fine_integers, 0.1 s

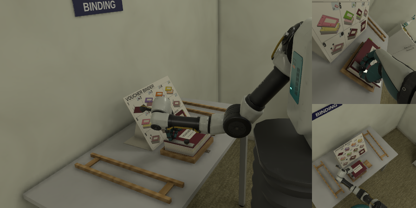R 473 -433 95, 1 0 -100, -25 -97 0, 18, tips 14 31 123, 24 64 125, 5 62 124, -10 42 56, -22 42 51. Base. Camera 235 659 696, 25 -90 -36, -97 -23 -9
47343,-43255,9537,-31121,4035,-94,1769,1384,3058,12338,2427,6433,12518,540,6222,12404,-1036,4230,5616,-2185,4157,5117,0,0,0

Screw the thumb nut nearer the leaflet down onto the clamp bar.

47547,-43274,9665,-31144,4014,-3,2242,1429,2814,12342,2430,6838,12519,540,6581,12406,-936,4132,5618,-2146,4154,5115,15,-12,2
